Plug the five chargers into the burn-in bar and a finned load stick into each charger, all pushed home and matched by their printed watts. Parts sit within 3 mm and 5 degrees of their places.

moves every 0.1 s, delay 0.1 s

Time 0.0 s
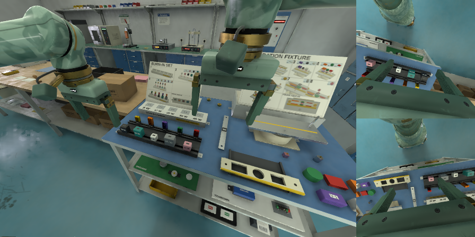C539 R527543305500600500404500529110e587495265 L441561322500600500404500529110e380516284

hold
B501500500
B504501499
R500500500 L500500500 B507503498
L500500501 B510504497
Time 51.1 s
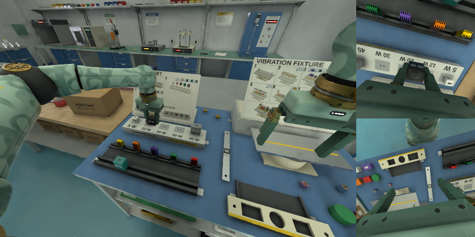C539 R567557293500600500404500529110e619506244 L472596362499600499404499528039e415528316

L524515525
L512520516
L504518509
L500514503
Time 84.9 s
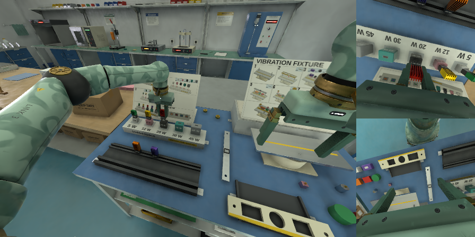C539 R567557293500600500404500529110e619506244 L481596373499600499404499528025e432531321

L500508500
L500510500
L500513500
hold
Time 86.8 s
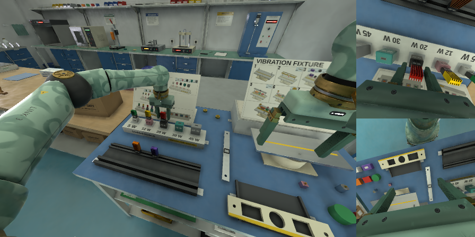C539 R567557293500600500404500529110e619506244 L481599373499600500404499528045e432534321

L496494482
L493492467e474485493
L492492455
L492494447
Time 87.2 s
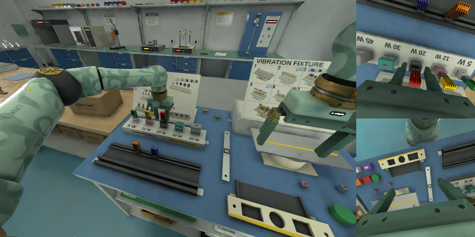C539 R567557293500600500404500529110e619506244 L480597365499600500404499528045e425530319

L492496446499500501500
L493500448
L493505451
L494511461
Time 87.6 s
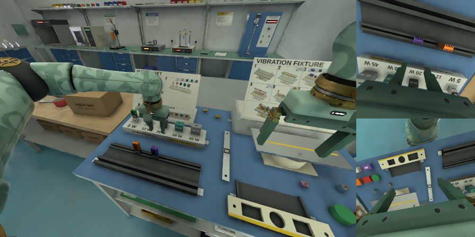C539 R567557293500600500404500529110e619506244 L477595343499600501404499528045e413525315

L495514471
L497514484
L499510494
L499506498
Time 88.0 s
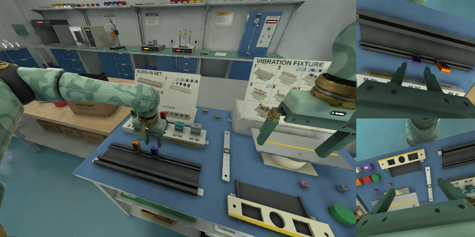C539 R567557293500600500404500529110e619506244 L475601330499600500404499528045e408527313

hold
hold
hold
L500511499
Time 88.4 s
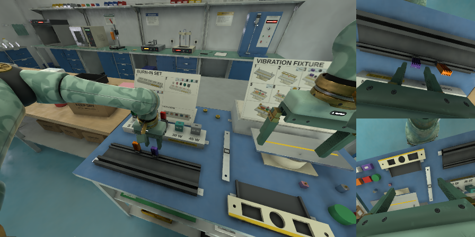C539 R567557293500600500404500529110e619506244 L475602330499600500404499528045e408527313

L499522499
L499525500
L500523500
L500518499
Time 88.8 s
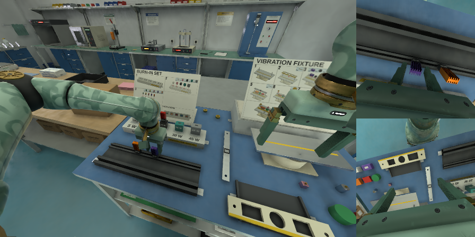C539 R567557293500600500404500529110e619506244 L475611329499600500404499528045e409532314

L500513499
L500507500
hold
hold
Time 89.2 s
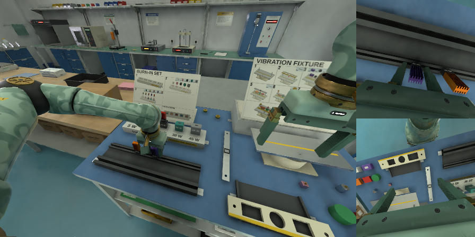C539 R567557293500600500404500529110e619506244 L475616329499600500404499528045e410535315

L500499499500499500460
L500499499500499500460
L500499500500500500460
L500499500500501500490
L500499500500500500490
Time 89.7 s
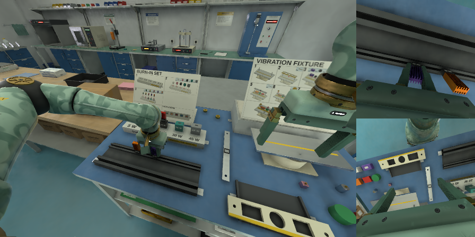C539 R567557293500600500404500529110e619506244 L475616329499600500404499527025e410535315

L500499499500500499490
hold
L499500499500500500500
hold
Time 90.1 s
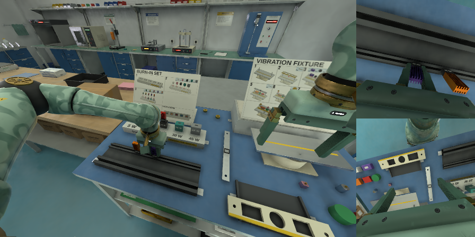C539 R567557293500600500404500529110e619506244 L475616329499600500404499528025e409535315

L500500500
hold
hold
L500491500
L501482501
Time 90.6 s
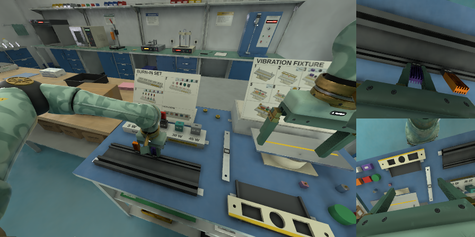C539 R567557293500600500404500529110e619506244 L475616329499600500404499528025e410535315

L506472508
L513466516
L520466524
L525469529
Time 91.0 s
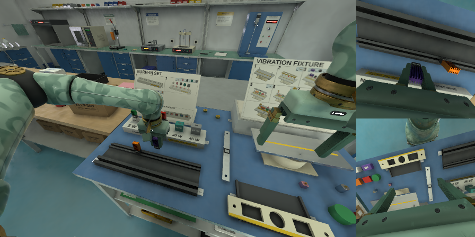C539 R567557293500600500404500529110e619506244 L479603335499600500404499528025e411530315

L527472533
L527474534
L528477535
L528480536
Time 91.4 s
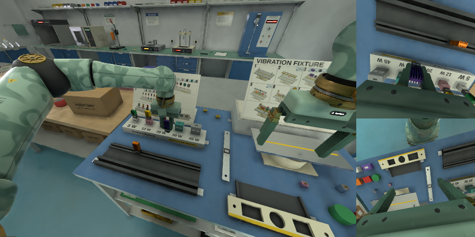C539 R566557293500600500404500529110e619506244 L490591349499600499404499528025e425524318

L527486536
L524493533
L515506524
L507516514
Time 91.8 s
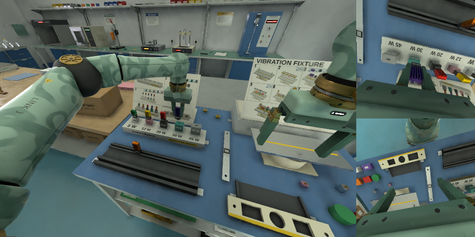C539 R566557293500600500404500529110e619506244 L501587363499600498404499528025e443525320

L502517507
L500512502
L500506500
hold
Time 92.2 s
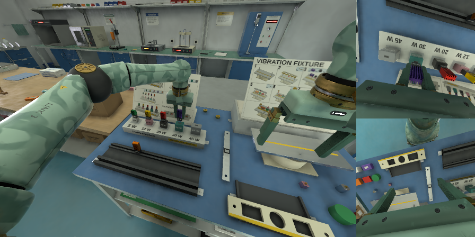C539 R566557293500600500404500529110e619506244 L502593366499600499404499528025e447530321

hold
hold
L499504499
L499508499
L500509500
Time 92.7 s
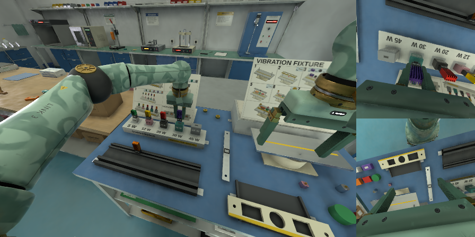C539 R567557293500600500404500529110e619506244 L502594366499600499404499528025e447530321

L500508500
L500510499
L500513500
L500511500500500500500
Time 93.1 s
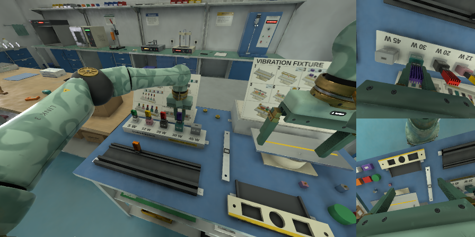C539 R567557293500600500404500529110e619506244 L502597367499600500404499527025e447532322

hold
hold
L500503499
L500499499
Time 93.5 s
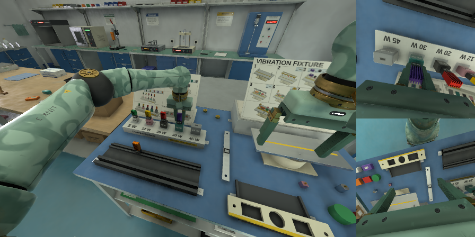C539 R567557293500600500404500529110e619506244 L502598367499600500404499527025e447533322

L500498499
hold
hold
hold
L500498499500500500520
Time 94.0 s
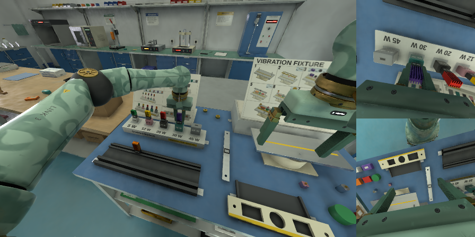C539 R566557293500600500404500529110e619506244 L502598366499600500404499527025e447533321

hold
hold
hold
L500499499
L498496493
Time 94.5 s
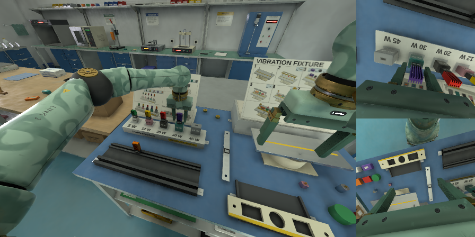C539 R567557293500600500404500529110e619506244 L502598366499600500404499527045e447532322

L494491485e486487499
L486486475
L478484467
L467488468
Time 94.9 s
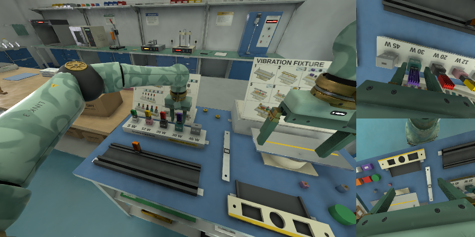C539 R566557293500600500404500529110e619506244 L499594360499600500404499528045e440527321

L458494473
L453499478
L451501481
L451503482
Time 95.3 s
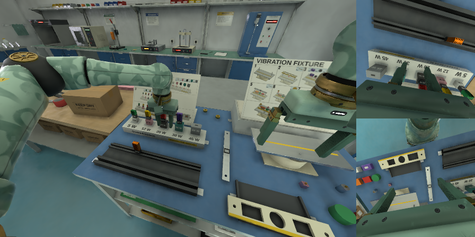C539 R566557293500600500404500529110e619506244 L483591348500600501404499528045e420523317

L452506483
L455509483
L460511483
L470514484
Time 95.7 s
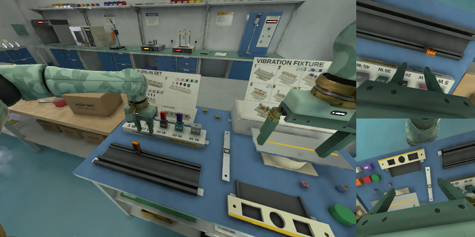C539 R567557293500600500404500529110e619506244 L463593341500600501404500528045e400526308

L480515487
L490513492
L496510496
L499506498
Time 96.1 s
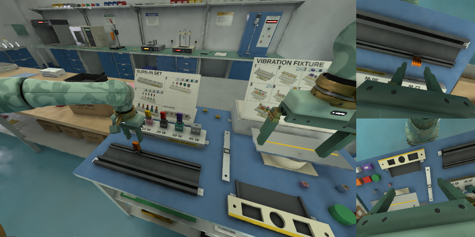C539 R567557293500600500404500529110e619506244 L454599336499600500404499528045e392530303

hold
hold
hold
L500511500
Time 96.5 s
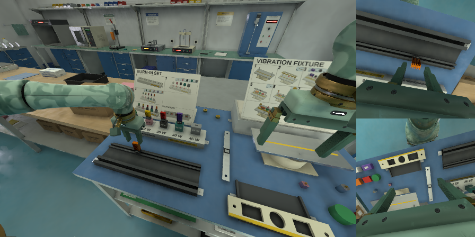C539 R566557293500600500404500529110e619506244 L454601335499600500404499528045e392531303

L499523501
L499528500
L500526499
L500521499
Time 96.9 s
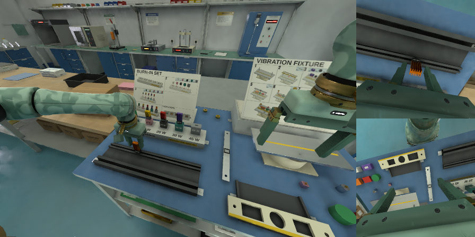C539 R566557293500600500404500529110e619506244 L453609335499600500404499527045e392535304

L500514500
L500507500
hold
hold
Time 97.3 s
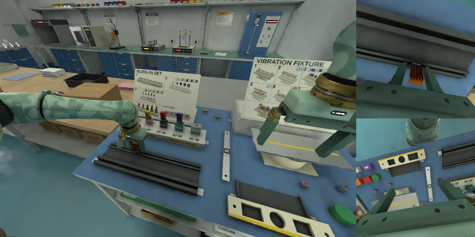C539 R566557293500600500404500529110e619506244 L453616335499600500404499528045e393538305

L500499499500500500460
L500499499500500500460
L500500500500500500460
hold
hold
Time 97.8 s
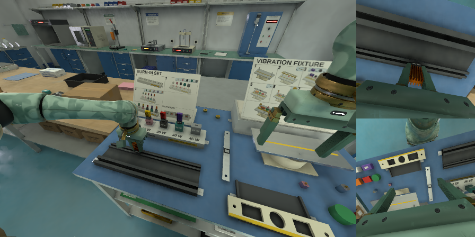C539 R566557293500600500404500529110e619506244 L453616335499600500404499528025e393538305

hold
hold
L500491499e501493500
L502481500
L513472504
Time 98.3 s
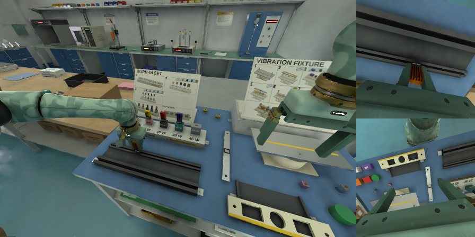C539 R566557293500600500404500529110e619506244 L454613335499600500404499528025e393536305

L526468508
L538470511
L544476513
L546479514
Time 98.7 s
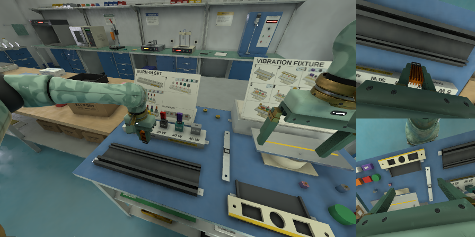C539 R566557293500600500404500529110e619506244 L466601339499600500404499527025e401530309

L547481514
L547482513
L548482514
L548482515
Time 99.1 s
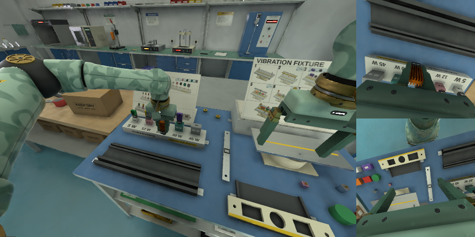C539 R566557293500600500404500529110e619506244 L487593346499600499404499527025e420524317

L548483515
L548484515
L547486516
L546491518
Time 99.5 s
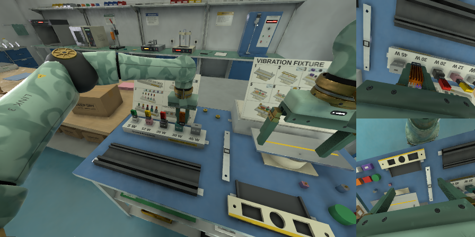C539 R566557293500600500404500529110e619506244 L508586352499600499404499527025e442522320

L541497519
L528508516
L515516511
L505517506
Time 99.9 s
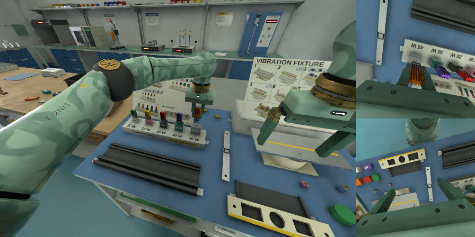C539 R566557293500600500404500529110e618506244 L522586359499600499404499527025e464527318

L500513503
L499506501
hold
L499500499
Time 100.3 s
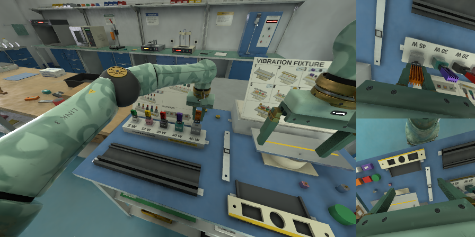C539 R566557293500600500404500529110e619506244 L524591360499600500404499527025e467530317

hold
hold
L500503500
L500508500
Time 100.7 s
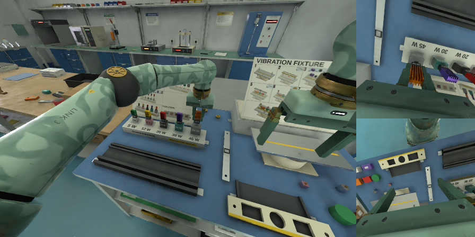C539 R566557293500600500404500529110e619506244 L524591360499600500404499527025e466530318

L500509500
L500508500
L500510500
L500512500
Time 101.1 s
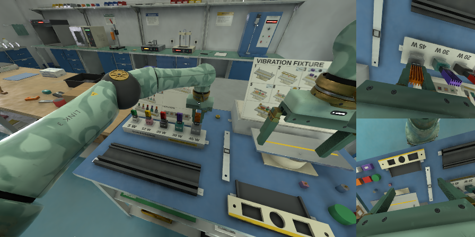C539 R567557293500600500404500529110e619506244 L524595361499600500404499527025e467532318

L500511500
hold
hold
L500502500
L500499500
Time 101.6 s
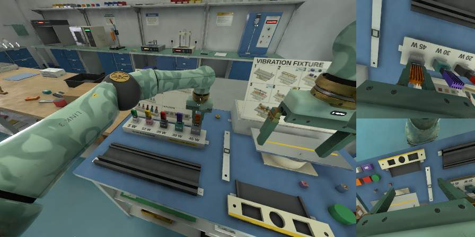C539 R567557293500600500404500529110e619506244 L523596361499600500404499527025e467533318

L500498500
hold
hold
hold
L500498500500500500530
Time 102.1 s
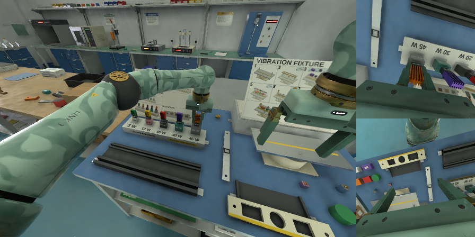C539 R566557293500600500404500529110e619506244 L523596360499600499404499527025e466533318

hold
hold
hold
L499498499
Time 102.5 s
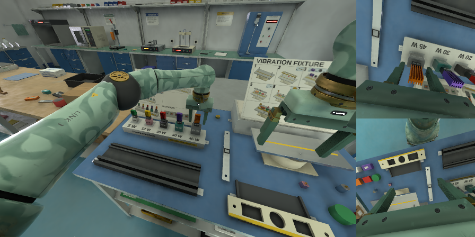C539 R566557293500600500404500529110e619506244 L523596360499600499404499527055e466533318

L499492498e499492499
L499484497
L498472492
L496463486
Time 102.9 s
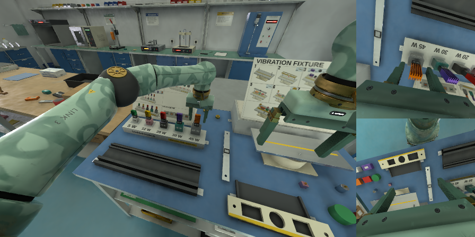C539 R567557293500600500404500529110e619506244 L523591360499600499404499528055e466530318

L493463475
L490469466
L489478462
L490487463
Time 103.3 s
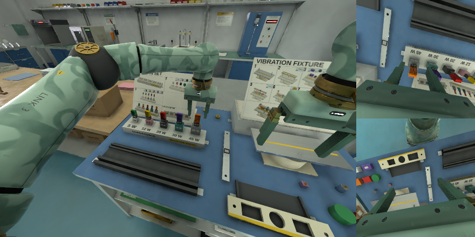C539 R567557293500600500404500529110e619506244 L520577349499600500404499528055e457519318

L492493472499500501500e487484496
L494496482
L497498490
hold
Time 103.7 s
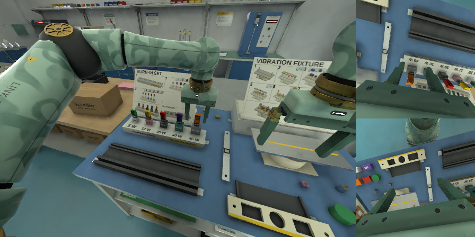C539 R566557293500600500404500529110e619506244 L517573338499600500404499528055e450512316

hold
hold
hold
hold
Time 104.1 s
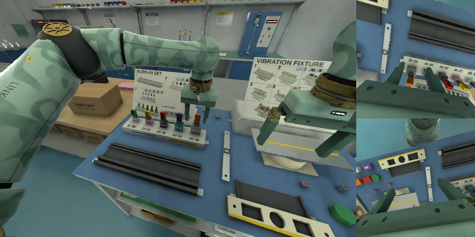C539 R566557293500600500404500529110e619506244 L517573338499600500404499528055e450512316

hold
hold
hold
hold
